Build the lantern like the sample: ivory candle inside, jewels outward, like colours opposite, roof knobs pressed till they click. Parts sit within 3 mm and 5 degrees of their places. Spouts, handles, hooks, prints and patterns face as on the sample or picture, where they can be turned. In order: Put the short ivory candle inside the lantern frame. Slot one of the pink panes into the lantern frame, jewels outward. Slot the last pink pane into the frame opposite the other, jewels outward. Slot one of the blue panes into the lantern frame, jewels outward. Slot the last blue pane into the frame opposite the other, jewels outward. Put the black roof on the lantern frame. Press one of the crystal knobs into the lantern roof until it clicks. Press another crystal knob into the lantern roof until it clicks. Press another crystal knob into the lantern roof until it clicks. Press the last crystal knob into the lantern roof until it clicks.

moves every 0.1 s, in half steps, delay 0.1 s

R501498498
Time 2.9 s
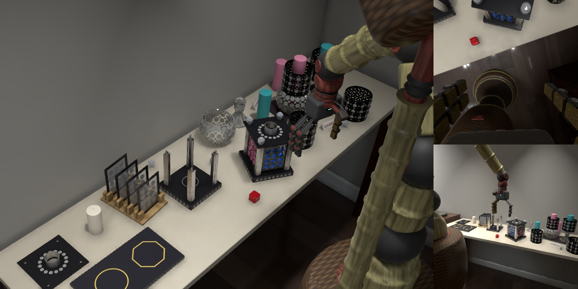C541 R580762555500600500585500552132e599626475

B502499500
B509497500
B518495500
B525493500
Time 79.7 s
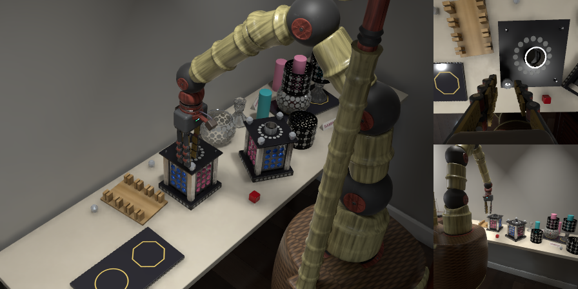C541 R488773552500600501564500577033e555635506

R402476480498474499500
R397486482500470500500
R399490481499468502500
R399492481499468502500
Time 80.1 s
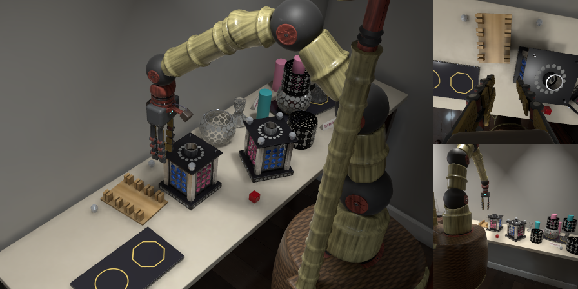C541 R467767548501600500549500587042e544639506

R400498479501466503500
R400506479501466503500
R402520480499466502500
R405534483499464502500
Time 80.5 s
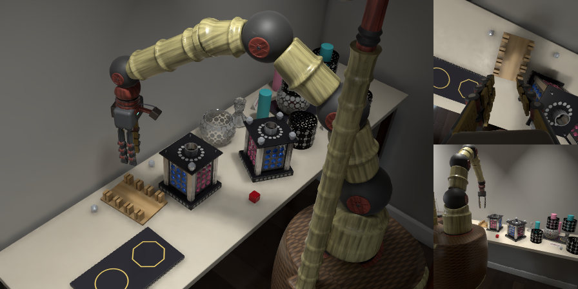C541 R445767543501600500525500597042e530648506

R416552483499464502500
R428566486501466503500
R444580489501466503500
R458588491500468504500
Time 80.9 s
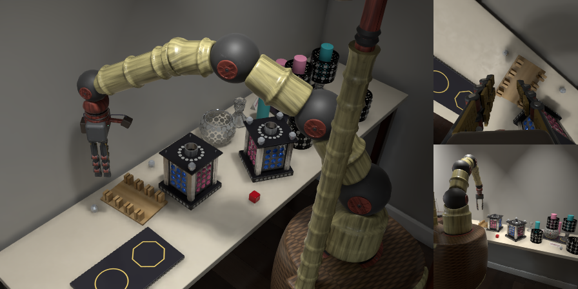C541 R424781539501600500495500600042e512667508

R472590494498472504500
R482584497499478502500
R490574498501482503500
R496562498501486503500
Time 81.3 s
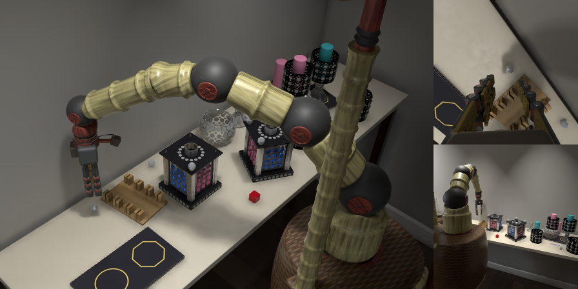C541 R417798538501600500477501597042e505678509

R503546499501490503500
R504534500499492502500
R504518500
R504508502
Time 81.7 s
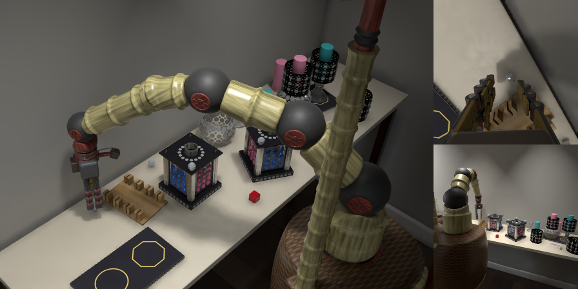C541 R417810538500600500469500595042e502684510

hold
R503496499
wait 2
R503496499
R501502503
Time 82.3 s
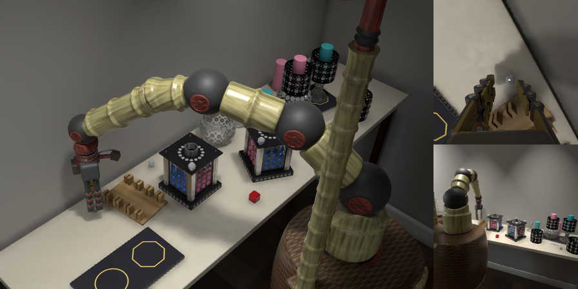C541 R417811538500600500469500595042e502685510

R498514510
R497526512500500500460
R498534510500500500460
R500528504502500501460
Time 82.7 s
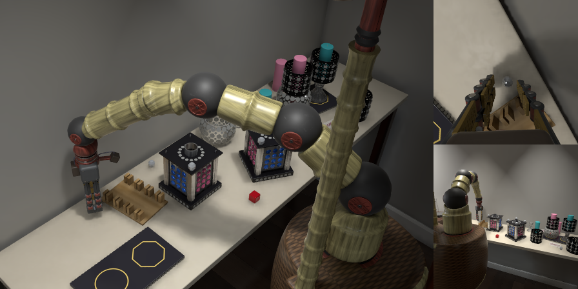C541 R416816540501600499469501595042e501689511

R502514501
R503502499501498503462
hold
R503496499500500500500
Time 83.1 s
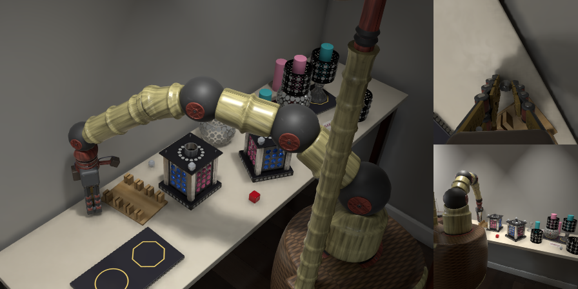C541 R415820541500600500468500595022e500692512

R503496499
hold
R503488499
R503476499
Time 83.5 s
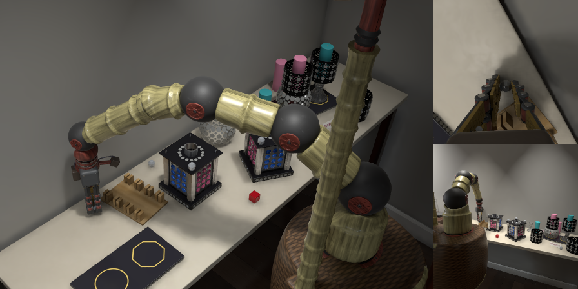C541 R415819541500600500468500595021e500692512

R504450500
R506424501
R508402501
R510390502
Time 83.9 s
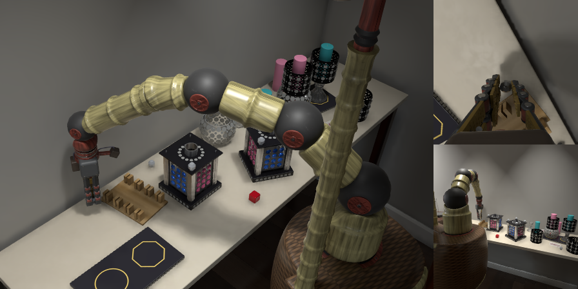C541 R415808541499600500468500595021e502686511

R517388505
R522388510
R532392516
R542394523
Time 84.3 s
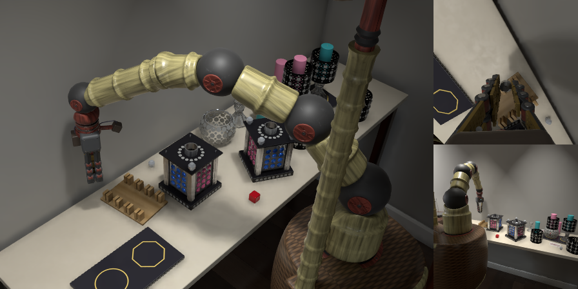C541 R419784542499600500468499595021e509671510

R557404529
R570418535
R584442543
R595464547
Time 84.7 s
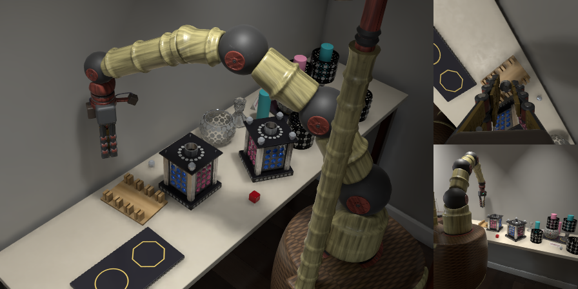C541 R434765551499600500468499595021e524654511

R600482552
R600494552
R595502547
R587506542
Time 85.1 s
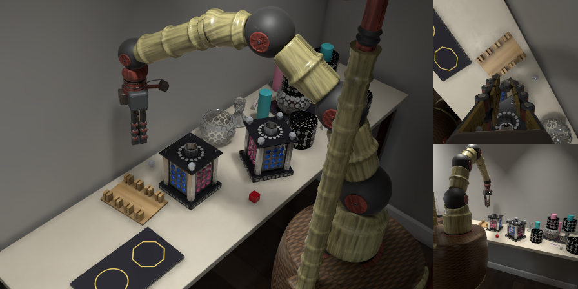C541 R453763561499600500468500595021e534647513

R574510536
R561516531
R545522522
R527520514
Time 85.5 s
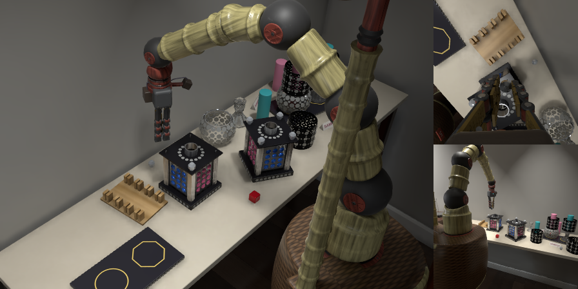C541 R467767568500600500468500595021e542644516

R515516505
R508508501
hold
hold
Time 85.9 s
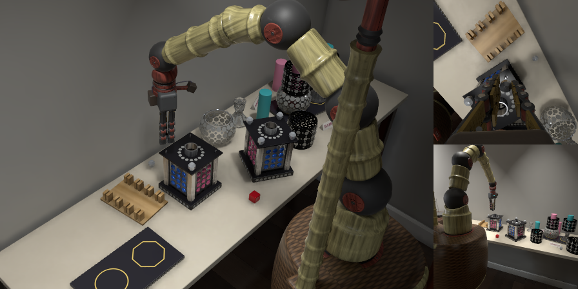C541 R470770570500600500468500595021e543644517

R503508499
R503522499
R503530499
R503530499
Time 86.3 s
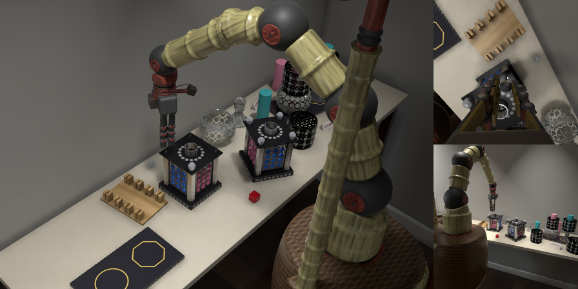C541 R470774570500600500468500595021e541646518

R503526499
R503520499
R503518499
R503520499
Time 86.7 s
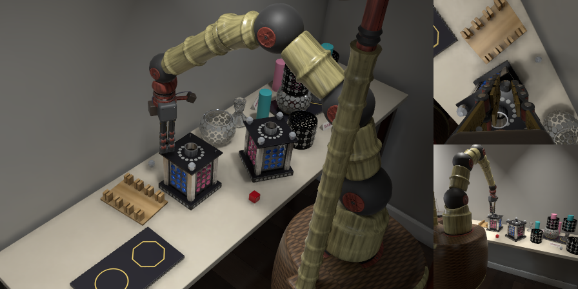C541 R470780570500600500468500595021e539649520

R503520499
R503526499
R503528499
hold
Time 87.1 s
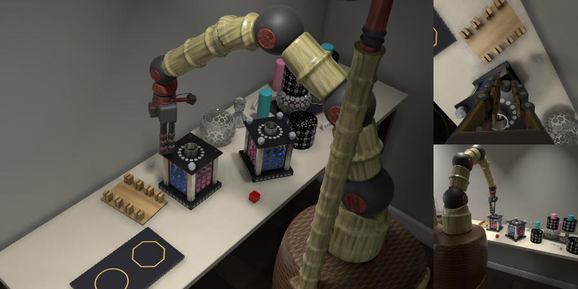C541 R470781570500600501468499595021e538649520

hold
R503516497
R503506497
R503500497
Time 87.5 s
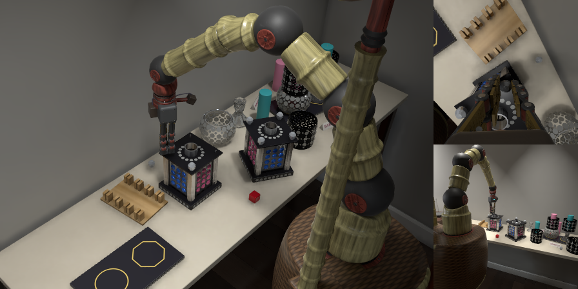C541 R470781570500600500468500595021e538650520

R503494497
hold
hold
R503494499500500500512
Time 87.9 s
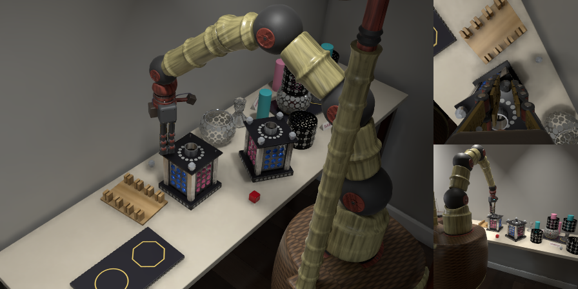C541 R470781570500600500468500595021e539649520

hold
hold
hold
hold
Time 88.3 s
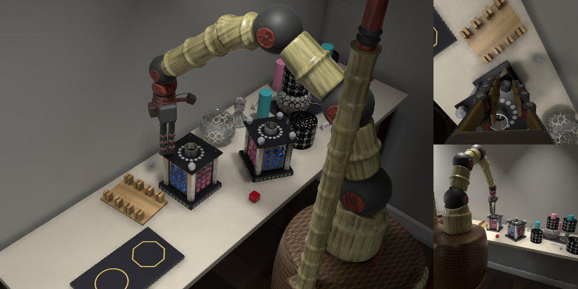C541 R469780570500600500468500595028e539649519

hold
R504490500
R504478500
R501460503499500502500
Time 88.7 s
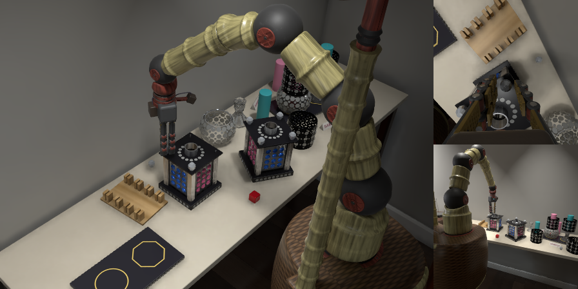C541 R470779570500600500468500595033e540648519

R499440513
R491436535499500502509
R480452567500500504500
R475490583
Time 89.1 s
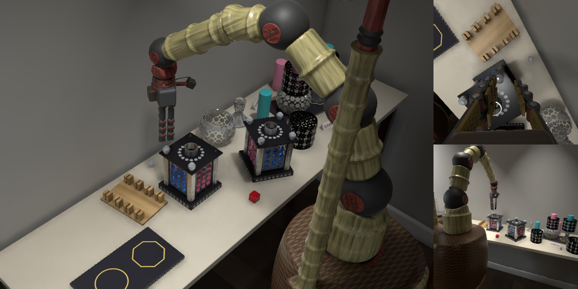C541 R468768575498600500468499595033e542645519

R473530582500500504500
R475564563499500506500
R480582541501500507500
R486592522501500507500
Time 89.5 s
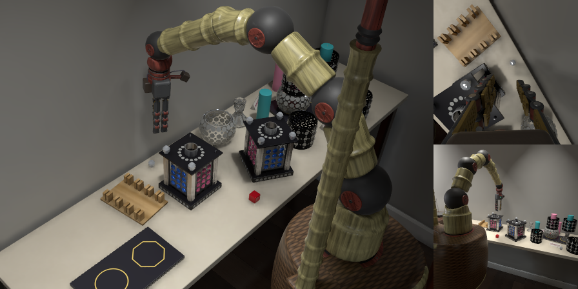C541 R461779592495600499468499595042e535658532

R488594512501500507500
R491592507
R492584503502500505500
R493570501
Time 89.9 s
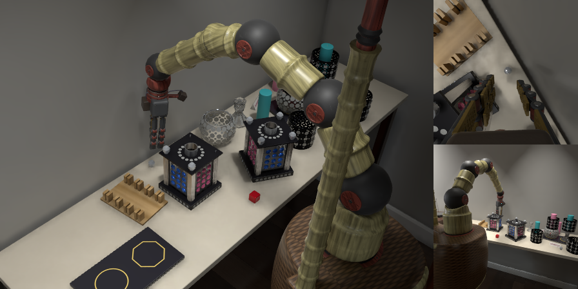C541 R458797594492600499468498595042e531667536

R497556501500500504500
R499544497
R501532498501500503500
R498516499
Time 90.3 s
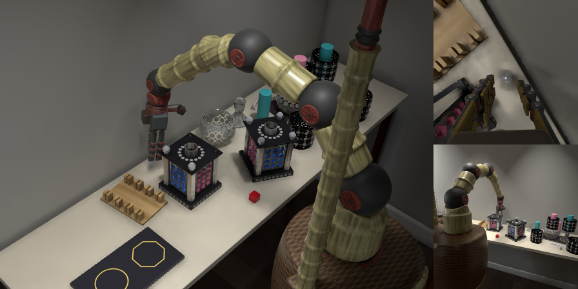C541 R457809595490599499468498595042e527675540

R501506498
hold
hold
hold
R499510502
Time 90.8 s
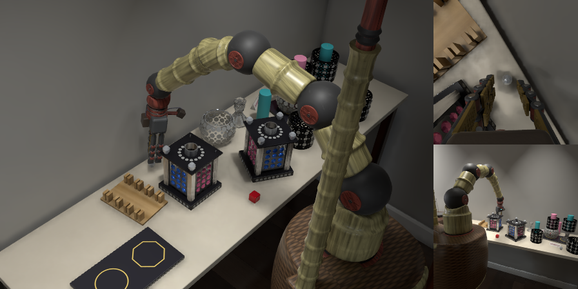C541 R457811595490599500468497595042e527676540

R497522503500500500460
R497532503500500500460
R497532501500500500460
R501522498
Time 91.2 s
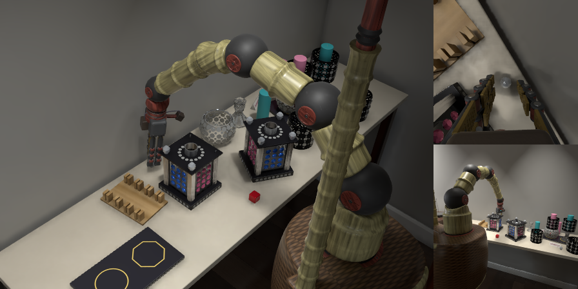C541 R456816595490599500468497595042e525680541

R503508499
R503498499
Re492504508
R503496499500500500460
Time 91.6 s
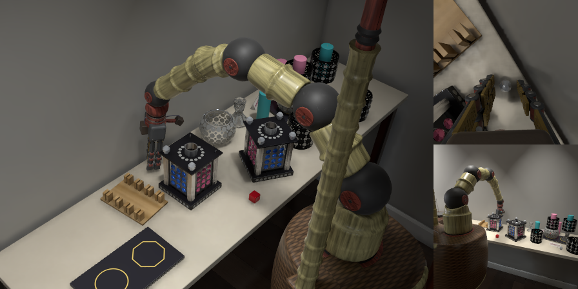C541 R455819595490599500468497595040e524683542

hold
hold
hold
R503484499
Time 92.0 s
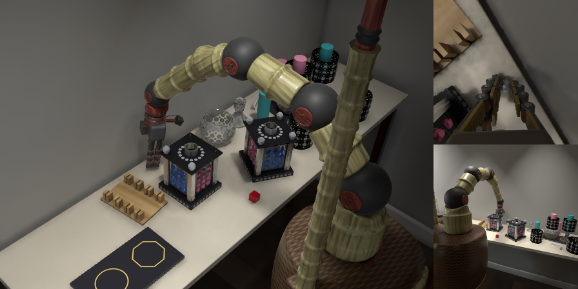C541 R455819595490599500468497595021e524682542

R504466500
R509436499
R514414497
R516396498
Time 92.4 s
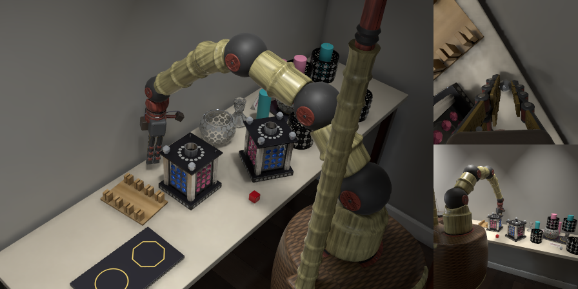C541 R456813595490599500468497595021e526677541

R520392500498500499500
R522388499
R525390498496500498500
R532390496
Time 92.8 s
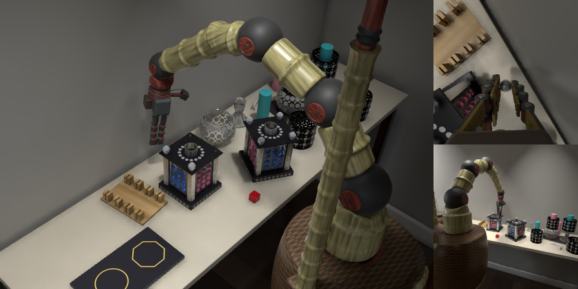C541 R460790595489599500468497595021e533663536

R540394493
R554404491498500499500
R570422489496500498500
R582456485
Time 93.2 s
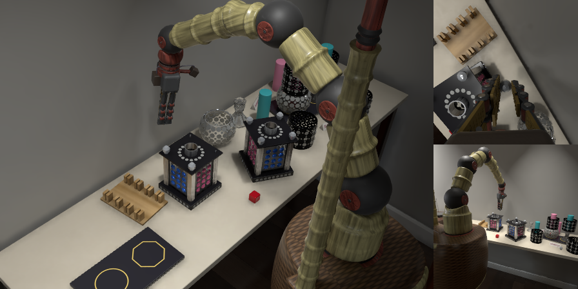C541 R468768594489599499468498595021e543650530

R583490484
R572514485
R552522490
R532526492
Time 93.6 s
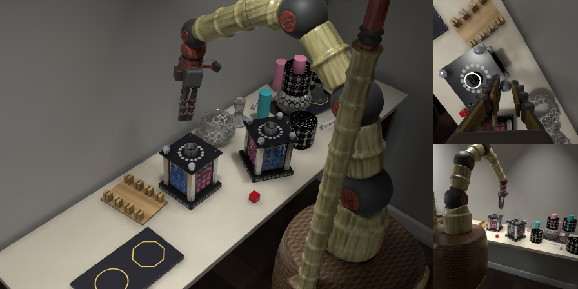C541 R484764591489599497468499595021e553642526

R513524495
R506516496
hold
R504496500
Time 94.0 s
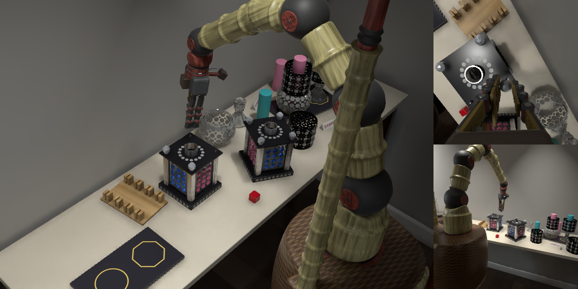C541 R488770590490599497468500595021e554643526

hold
hold
hold
R502508501
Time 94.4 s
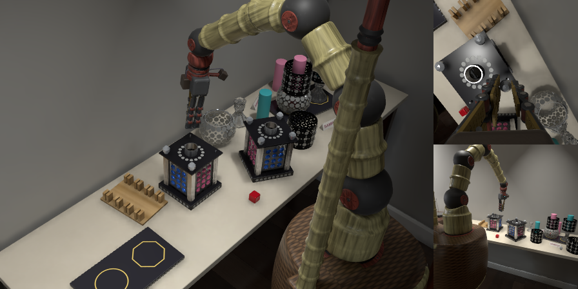C541 R488770590490599497468500595021e554643526

R502520501
R502530501
R501528503
R504526502
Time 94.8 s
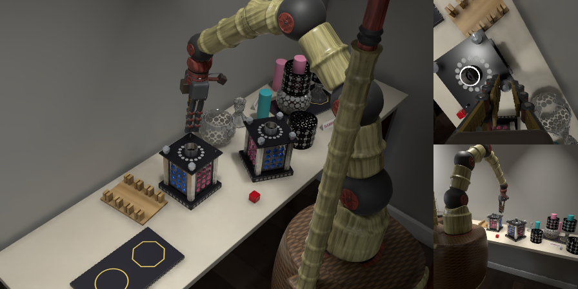C541 R488776591490599497468500595021e552646529

R504520500
R503520499
R503520499
R501520498
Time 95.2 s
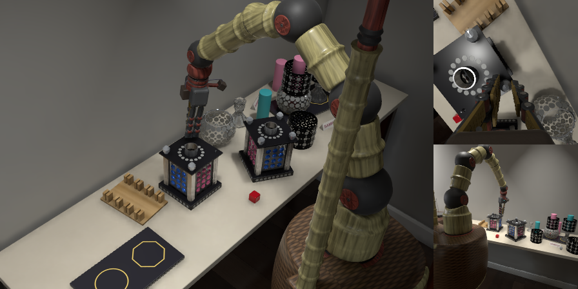C541 R488781591490599497468499595021e551647530

R501524498
R501526498498500499500
hold
hold
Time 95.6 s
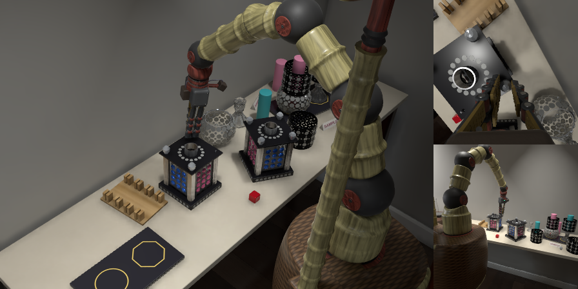C541 R488781591490599497468499595021e550648531

R501516498
R501508498
R501500498
R503496499
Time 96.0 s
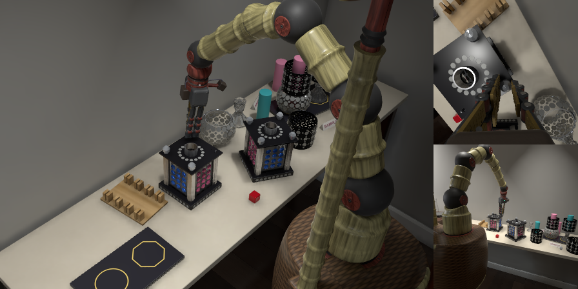C541 R488781591491600497468500595021e550648531

R503494499
hold
hold
R501494498500500500512
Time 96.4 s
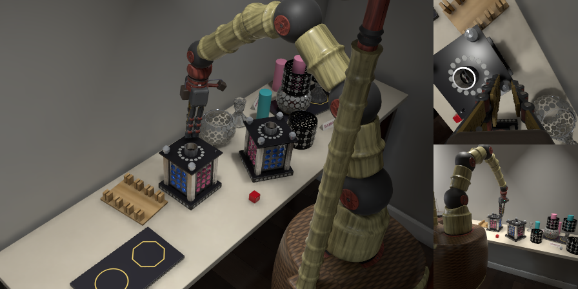C541 R488781591490600497468500595021e551647530

hold
hold
hold
hold
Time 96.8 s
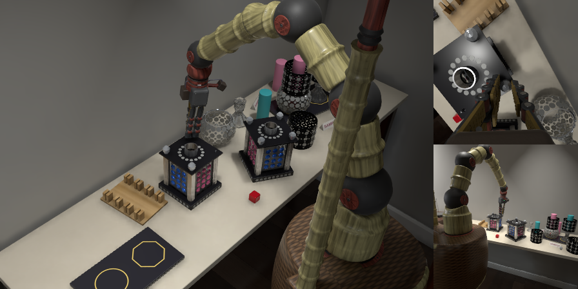C541 R488780591491600497468500595022e551647530

hold
hold
R504496500
R504490500
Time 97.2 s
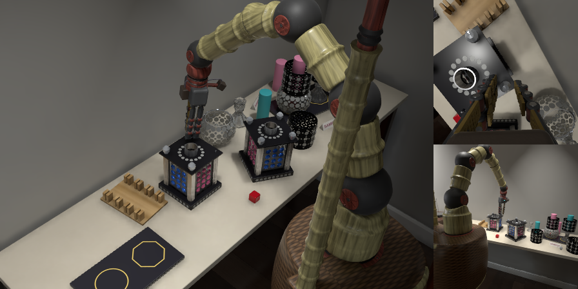C541 R488780591491600497468500595033e551647530

R504476500
R517460505
R539444517500502500500
R566446529498504499509
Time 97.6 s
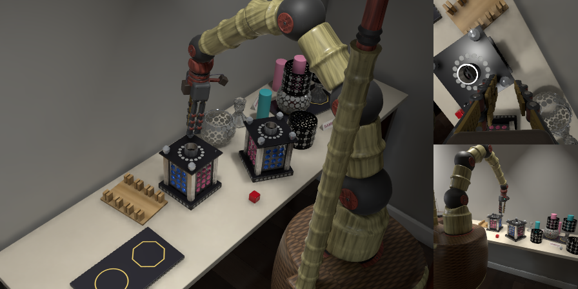C541 R492773592491600497469500595033e555644528

R587460542499506497500
R599478549500506496500
R600486552502506496500
R602490551500506496500
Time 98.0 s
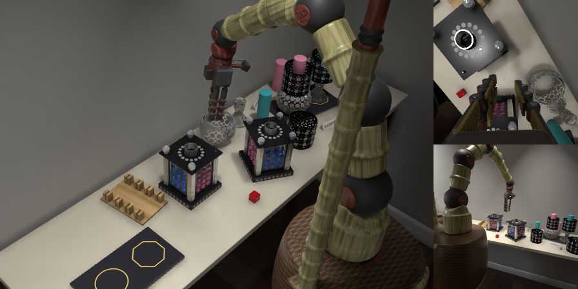C541 R509767601492600497472501596036e562641529

R603492549500508496500
R602494551502508496500
R603496549502508494500
R603496549501508494500
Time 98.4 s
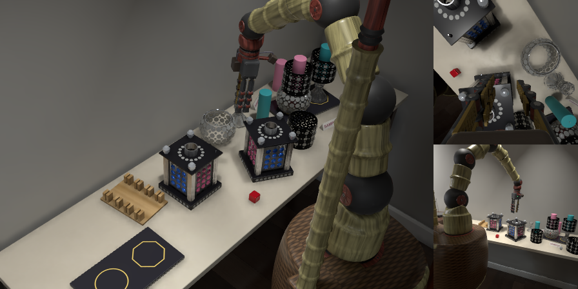C541 R533766614494600498479501598042e573640534

R602498551501508494500
R602498551502508494500
R600498550502510494500
R600498550502510494500
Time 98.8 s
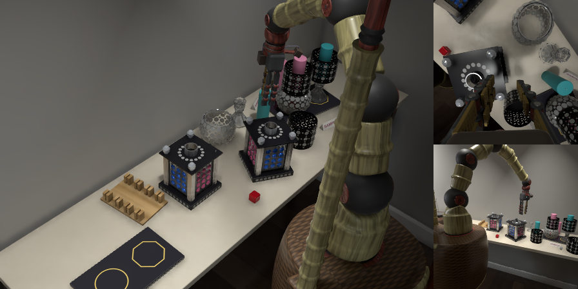C541 R556766625497600498485501599042e581642539

R600498550502508494500
R600496550502508494500
R600496550501510494500
R599498549502510494500
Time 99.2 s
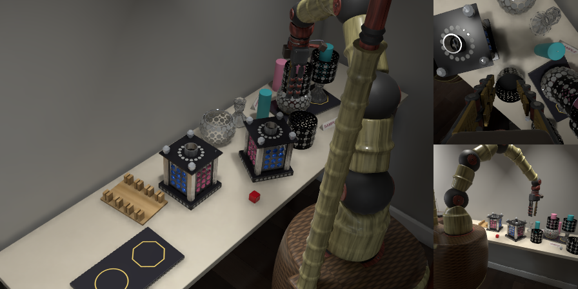C541 R575766635500600499491501600042e587644544

R599500549502508494500
R599504547502508494500
R598512546502510494500
R596522546502508494500
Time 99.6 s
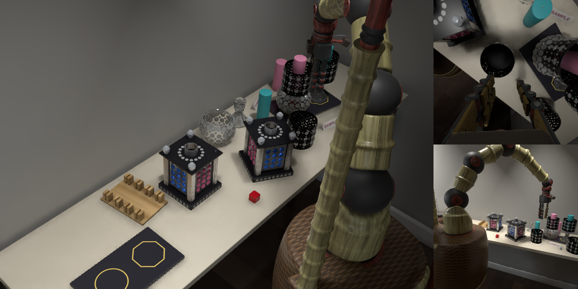C541 R597767646503600499498501600042e595649552

R592532544502508494500
R588544542504508495500
R582556537504508495500
R573568534502508494500
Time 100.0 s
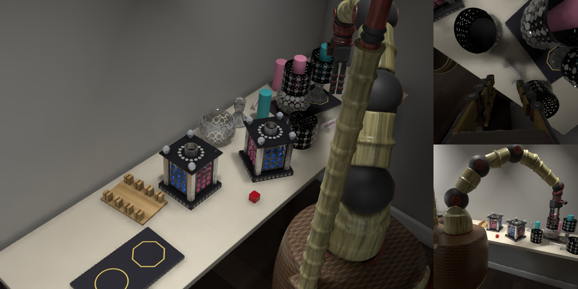C541 R617776657505600500504500600042e604659561

R562580529502506494500
R548588521504506495500
R536588513504506495500
R523576508503504497500
